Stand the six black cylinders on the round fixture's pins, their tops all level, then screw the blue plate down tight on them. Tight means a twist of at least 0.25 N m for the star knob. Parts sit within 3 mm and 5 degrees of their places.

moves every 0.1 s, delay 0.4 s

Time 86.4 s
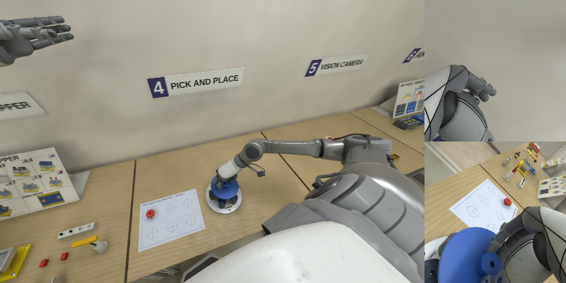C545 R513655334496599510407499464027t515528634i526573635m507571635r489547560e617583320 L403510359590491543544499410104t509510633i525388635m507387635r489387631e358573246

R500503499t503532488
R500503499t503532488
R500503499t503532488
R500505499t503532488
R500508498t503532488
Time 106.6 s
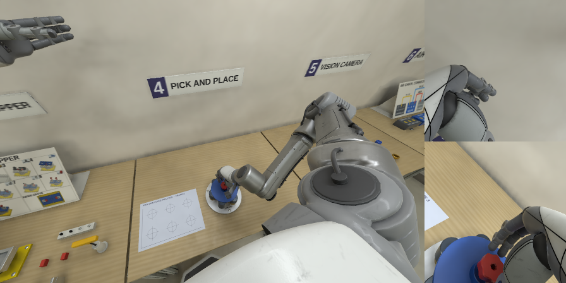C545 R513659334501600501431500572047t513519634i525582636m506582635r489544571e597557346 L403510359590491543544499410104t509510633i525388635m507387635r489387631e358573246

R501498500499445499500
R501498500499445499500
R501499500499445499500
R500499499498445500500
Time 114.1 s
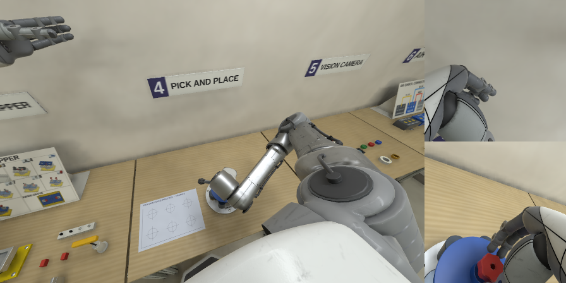C545 R513658334501600500535500594045t513519634i526580636m507580635r489545564e578584349 L403510359590491543544499410104t509510633i525388635m507387635r489387631e358573246

R500500499500463501500r500500501
R501499499500450501500e529458501
R502498499500446501500
R501498499499445501500e534449494
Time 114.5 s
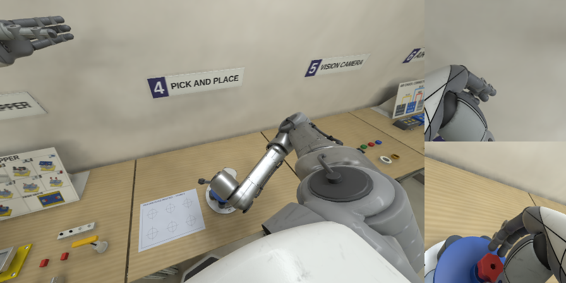C545 R513659334501600500533500595046t514520634i526582636m507582635r489543570e579582349 L403510359590491543544499410104t509510633i525388635m507387635r489387631e358573246

R501499499499445500500
R501499499499445500500
R501499499499445501500
R501498500498445501500
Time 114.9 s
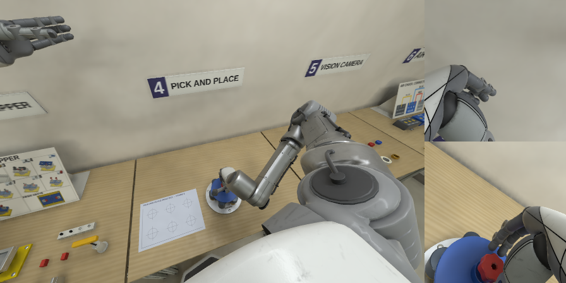C545 R513659334501600501464500593047t513520634i526582636m507582635r489543571e591565349 L403510359590491543544499410104t509510633i525388635m507387635r489387631e358573246

R501498500498445501500
R501497500498445501500
R501498500499445500500
R500499500499445500500
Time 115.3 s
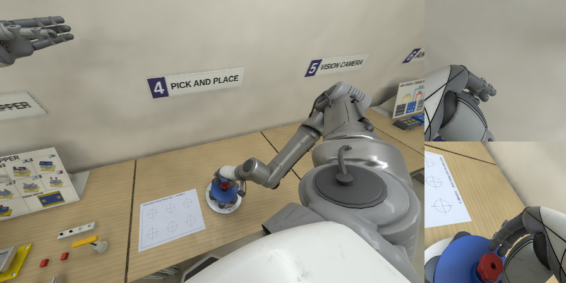C545 R513659334501600501408500540047t513520634i526582636m507582635r489543571e599550345 L403510359590491543544499410104t509510633i525388635m507387635r489387631e358573246

R500499500499445499500
R499498500499446499500
R499498500499446499500
R499498499499445499500
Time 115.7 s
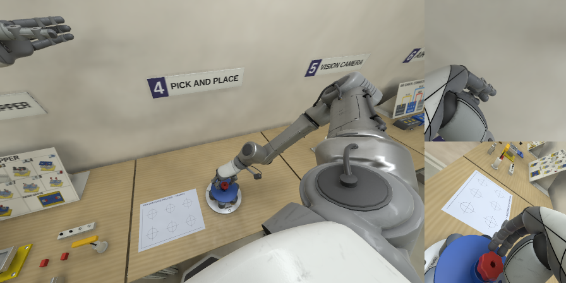C545 R513659334500600501407500462047t513520634i526582636m507582635r489543571e596549347 L403510359590491544544499410104t509510633i525388635m507387635r489387631e358573246

R499498499499445499500
R499499499500445499500
R498499499500445498500
R499498499501445498500
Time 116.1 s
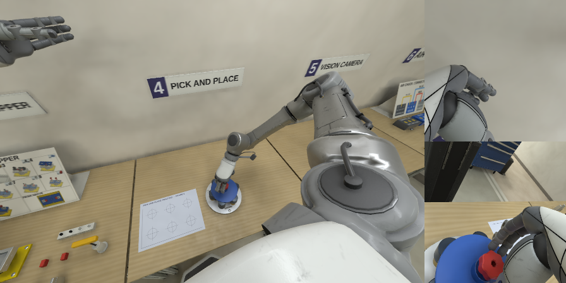C545 R514659334499600500461500408047t513520634i526582636m507582635r489543571e580551355 L403510359590491544544499410104t509510633i525388635m507387635r489387631e358573245

R499498499501445499500
R499499498500445499500e444492505
R499499498500445498500
R500498499501445498500
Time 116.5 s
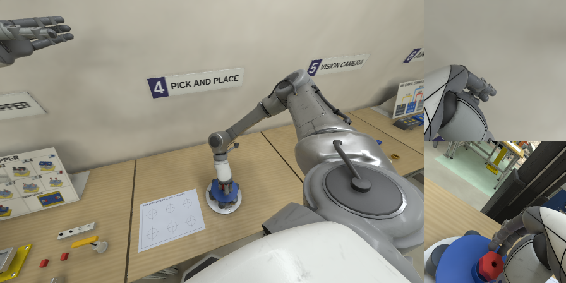C545 R514659334499600500538500408047t513520634i526582636m507582635r489543571e559551360 L403510359590491544544499410104t509510633i525388635m507387635r489387631e358573245

R500498499501446499500
R500499499501445500500
R500499499501445500500
R500499499501461499500
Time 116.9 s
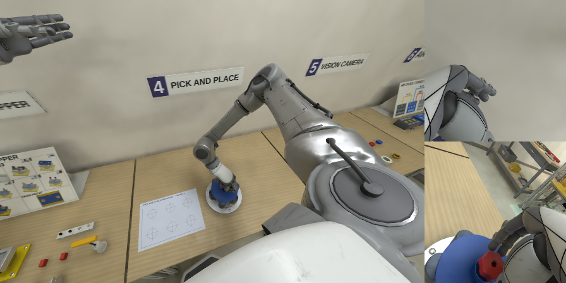C545 R514658334500600499593500463047t513520634i526582636m507582635r489543571e539546361 L403509359590491543544499410104t509510633i525388635m507387635r489387631e358572246

R500499499501482499500
hold
Rt500501500i500498500m500499500
Rt501504500i500495500m500496500
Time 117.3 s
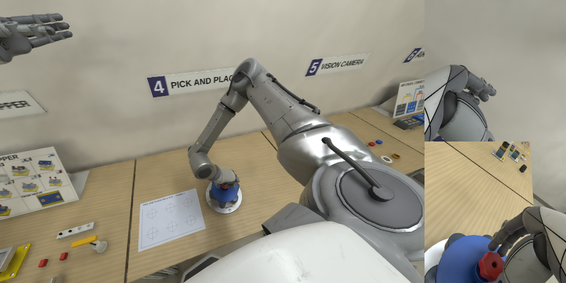C545 R514658334499600499593501537047t513520634i526582636m507582635r489543571e526543360 L403509358590491543544499410104t509510633i525388635m507387635r489387631e358572246

Rt501505500i500494500m500495500
Ri500494500m500495500
Rt501504500i500494500m500495500
Rt501504500i500499500m500499500
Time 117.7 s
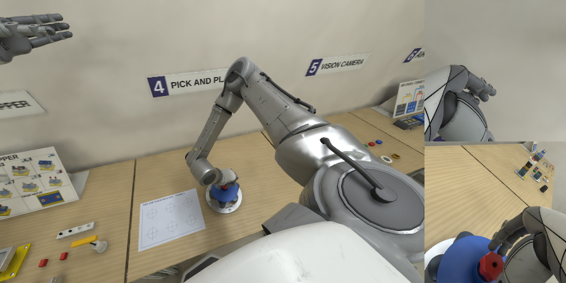C545 R514658334500600500590500545045t514520634i526581636m507582635r489543571e524543359 L403509359590491543544499410104t509510633i525388635m507387635r489387631e358572246

Rt499500500i500497499m500499500
Rt500508498i499493498m500495498r500500499
R501499499500501500500t501517496i498489497m499490497r500500497
R501499499500516500500t502522494i498487497m499488496e508501502
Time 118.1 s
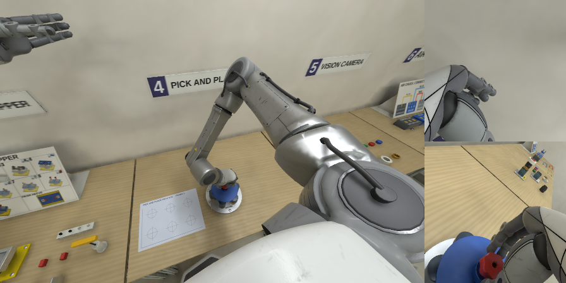C545 R514658334500600500590500545036t514525634i526575636m507577636r489543571e524543359 L403509359590491543544499410104t509510633i525388635m507387635r489387631e358572246

R501499499500537500500t502522494i498487497r500500497
R501499499500550500500t502522494r500500497
R501499499500553500500t501521494i498486496r500500497
R501499498500554501500t501521494r500501497e541510503
R500499498500555501500t501521494r500501497
R500499498500555501500t501521494r500501497
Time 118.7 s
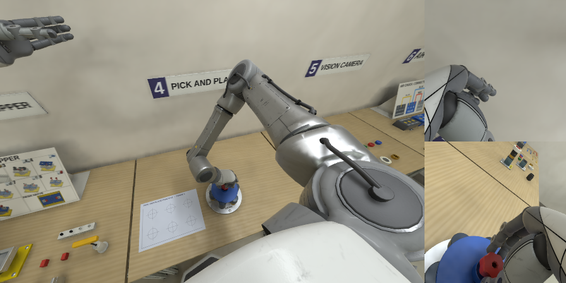C545 R514659334501600500600499502032t515527634i526574636m506576635r489543567e532547361 L403511358590491544544499410104t509510633i525388635m507387635r489387631e358573245

R500499498500554501500t501521494r500501497
R500499499500553501500t501521494r500501498e548507494
R499498499500553501500t501521494i498487497r500501499
R499498499500554501500t501521494r500502499
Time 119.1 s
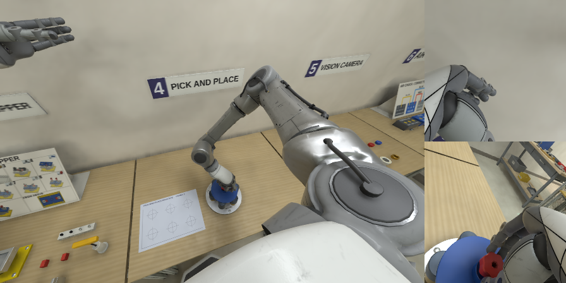C545 R514660334501600500571499430032t515527634i526574635m507576635r489544563e550551361 L403511358590491544544499410104t509510633i525388635m507387635r489387631e358573245

R499499499500554501500t501521494
R499499499501554501500t501521494
R499498500501554501500t501521494e545497481
R499498500501554502500t501521494
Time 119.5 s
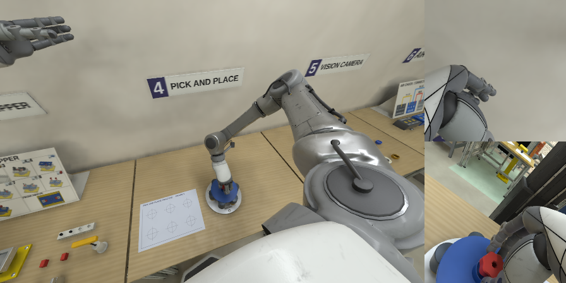C545 R514659334502600500511500401032t515527634i526574636m507576635r489545561e571552358 L403510358590491543544499410104t509510633i525388635m507387635r489387631e358573245

R499499500501554501500t501521494
R499499500502553501500t501521494
R499499501502554501500t501521494
R498498501502554501500t501521494
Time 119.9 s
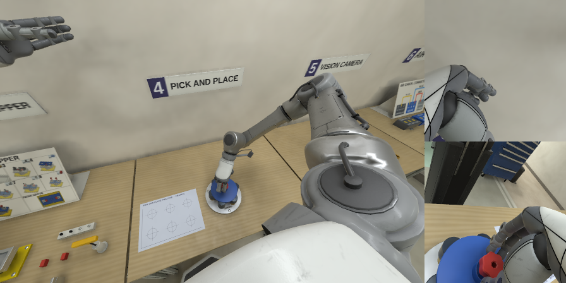C545 R513659334502600499436500423032t515527634i527574636m507576635r489547560e590551350 L403511359590491543544499410104t509510633i525388635m507387635r489387631e357573246

R498498501501554501500t501521494
R499499501501554500500t501522494
R500499501502554500500t501523494
R500499500502553499500t501523494m500492498e487534507
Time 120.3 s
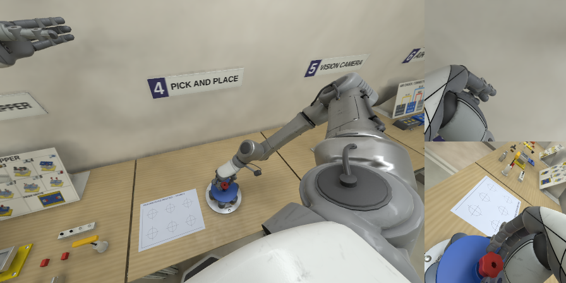C545 R513659334501600499400501501032t515526634i527573636m506575635r489547560e598548346 L402511359590491543544499410104t509510633i525388635m507387635r489387631e358573246

R500499500502553499500t501523494
R500499500502554499500t501524494e469544512
R501499500502554499500t501524493
R500499500502554499500t501524493e461545507
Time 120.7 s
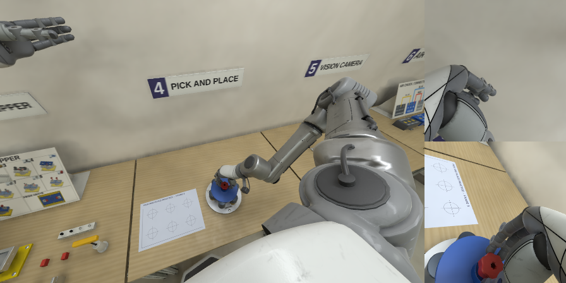C545 R513659334500600498424501564032t514525634i527573636m506574635r489547560e596557347 L402511359590491543544499410104t509510633i525388635m507387635r489387631e358573246

R500499499501553498500t501524494i497490497
R501498499501538498500t501524493
R501498498501517499500t501525493
Rt501525493i498489497
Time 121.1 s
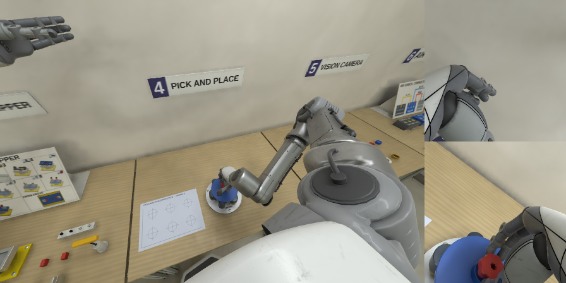C545 R514659334499600499502501600032t514524634i527572636m506573635r489547560e584575350 L403510359590491543544499410104t509510633i525388635m507387635r489387631e358573246

Rt501524493
R501499499t501522494i498490497m500493497
Rt500510498i499495499m500497499
Rt500499500i499500500m500500501
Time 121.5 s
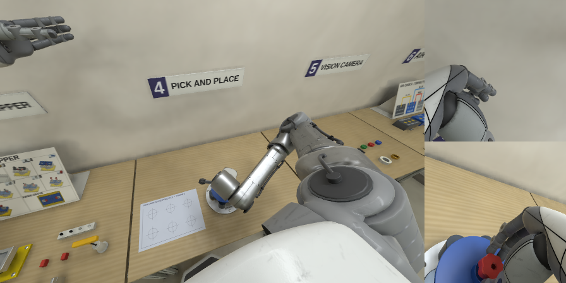C545 R514659334500600500536500593032t514525634i526573636m506574635r489547560e579584349 L403511359590491543544499410104t509510633i525388635m507387635r489387631e358573245

Ri500501500m500501500
hold
Rt500501500i500501500m500501500
Rt500499500i500502500m500502500
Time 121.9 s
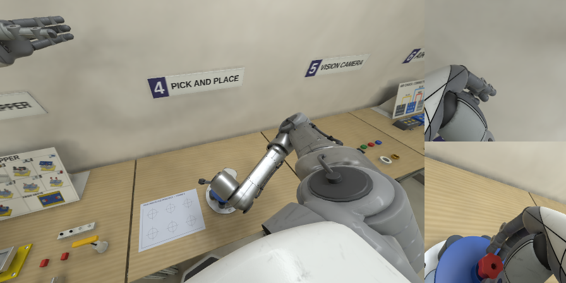C545 R514659334500600500536500593035t514523634i526574636m506574636r489547560e578584349 L403511359590491543544499410104t509510633i525388635m507387635r489387631e358573246

Rt499496500i500507500m500506500r500499502
Rr500498505
Rt500498500i500504500r500499506
Rt500502500i499500500m501500500r500499506
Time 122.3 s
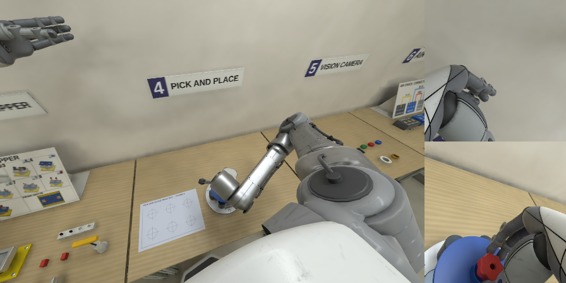C545 R514659334500600500535500594038t514522634i526575636m506576636r489547560e578584349 L403511359590491543544499410104t509510633i525388635m507387635r489387631e358573246

Rt500501500i499501500m500501500r500499505
R500500499r500498504
R500500499500485500500r500499503e504486504
R500500499500463500500m500501500
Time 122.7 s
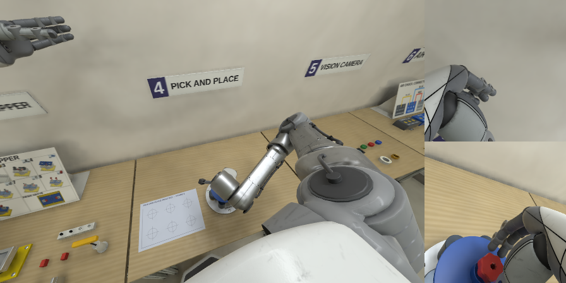C545 R514659334500600500535500594046t513519634i526581636m507581635r489545567e578584349 L403511359590491543544499410104t509510633i525388635m507387635r489387631e358573246

R501499500500449500500e529458501
R502499499500445500500
R501499499499445501500e534452493
R501499499499445501500
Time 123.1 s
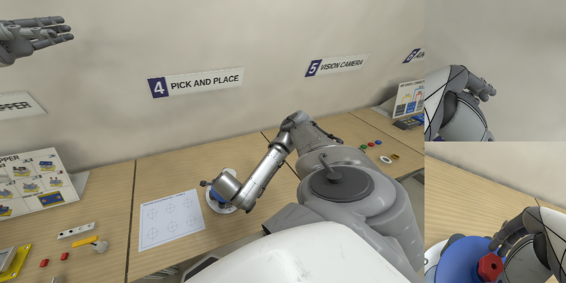C545 R513659334500600500512500599046t513520634i525582636m506582635r489544571e581579350 L403511359590491543544499410104t509510633i525388635m507387635r489387631e358573246

R501498499499445501500
R501498499499445501500
R501498499498445501500
R501498499498445501500
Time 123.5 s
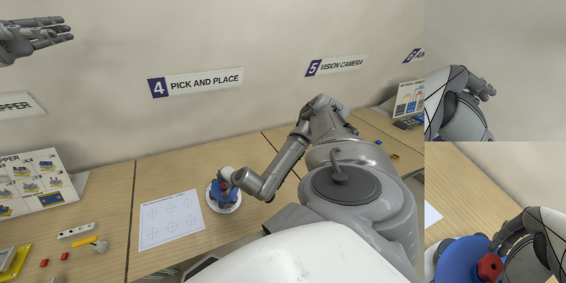C545 R513659334501600501438500578046t513520634i525582636m506582636r489544571e593561348 L403510359590491544544499410104t509510633i525388635m507387635r489387631e358573246

R501498500499445501500
R501498500499445500500
R501499500499445499500
R500498500499445499500
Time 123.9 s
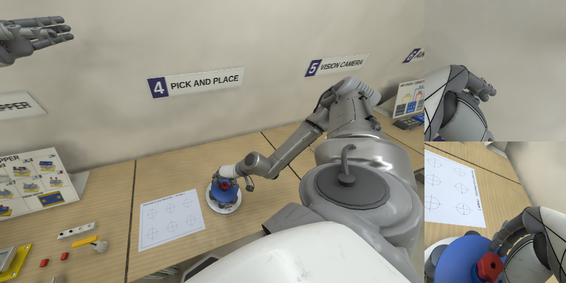C545 R513659334500600501401500511046t513520634i525582636m506582636r489544571e599549345 L403510359590491544544499410104t509510633i525388635m507387635r489387631e358573246

R499498500499445499500
R499498499499445499500
R499499499499445499500
R499499499499445499500
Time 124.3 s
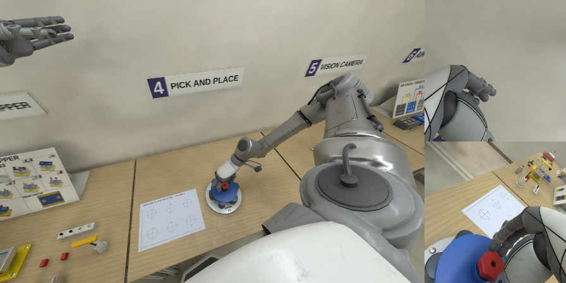C545 R514659334500600501429500430046t513520634i525582636m506582636r489544571e593550349 L403510359590491544544499410104t509510633i525388635m507387635r489387631e358573246

R499499499500446498500
R499498499500445498500
R499498499500445499500
R499499499500445499500
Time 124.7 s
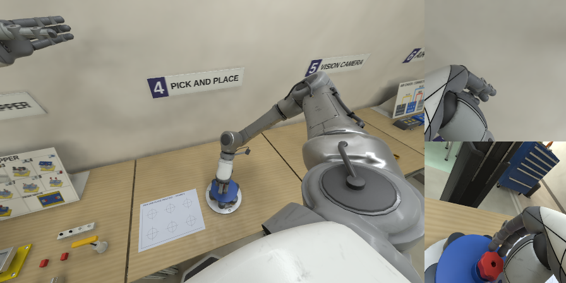C545 R514659334499600500490500400046t513520634i525582636m506582636r489544571e575552357 L403510359590491544544499410104t509510633i525388635m507387635r489387631e358573245

R500499499501445499500e444493505
R500499499501445499500
R500498499501444499500
R500498498501445499500
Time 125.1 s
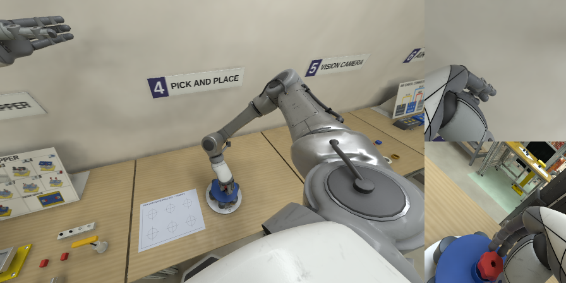C545 R514659334499600499563500423046t513520634i525582636m506582636r489544571e555551361 L403510359590491543544499410104t509510633i525388635m507387635r489387631e358573245

R500499499501445499500
R501499499501445499500e456490493
R500499499501461499500
R500498499501482499500
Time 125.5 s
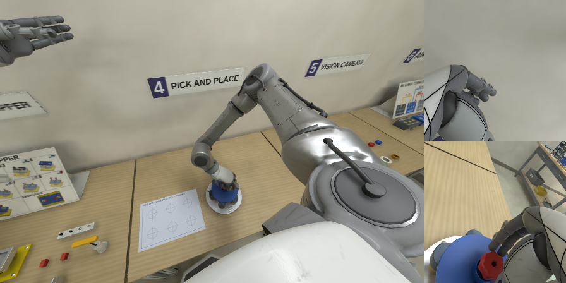C545 R514659334499600499600501491046t513520634i525582636m506582636r489544571e536547361 L403510358590491543544499410104t509510633i525388635m507387635r489387631e358573245

hold
Rt500501500i500498500m500499500
Rt501505500i500495500m500495500
Ri500494500
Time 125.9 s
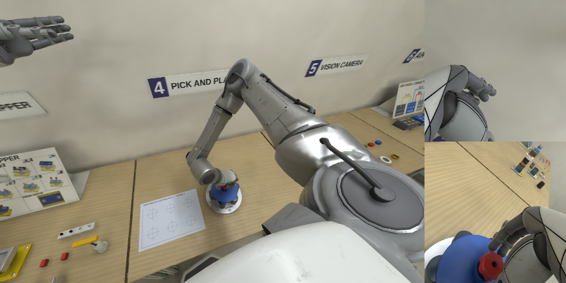C545 R514659334500600499590500544046t513520634i525582636m506582636r489544571e525544360 L403510359590491543544499410104t509510633i525388635m507387635r489387631e358573246

Rt501505500i500494500m500495500
Rt501504500i500494500m500495500
Rt501504500i500499500m500499500
Rt500506499i500495499m500497499
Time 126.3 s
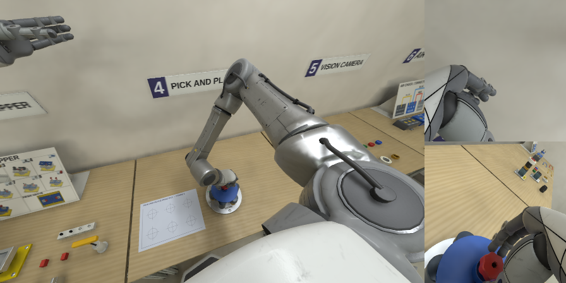C545 R514659334500600500590500545038t514523634i525577636m506578636r489544571e524544359 L403510359590491543544499410104t509510633i525388635m507387635r489387631e358573245

Rt501515496i499491497m500493497r500500497
Rt502522493i499487496m500489495
Rt502522494m500489496r500500497
R501499499500501500500t502522494i498487497m500488497r500500497
R501499499500516500500t502522494r500500497
R501499499500537500500t502522494r500500497
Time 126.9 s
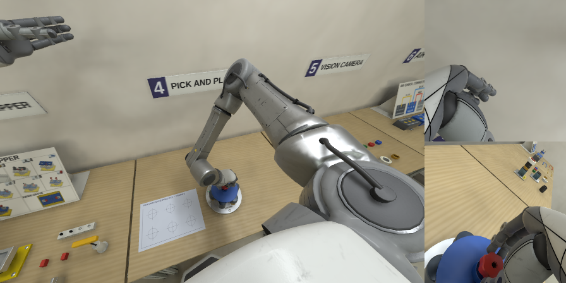C545 R514659334500600500590500544033t515527634i526575635m507576635r489544569e524544359 L403510359590491543544499410104t509510633i525388635m507387635r489387631e358573245

R501499499500550500500t502522494r500501497
R501500499500554501500t502522494m499488496r500501497
R501499499500554501500t502522494r500501497
R500499499500554501500t502522494e543509501
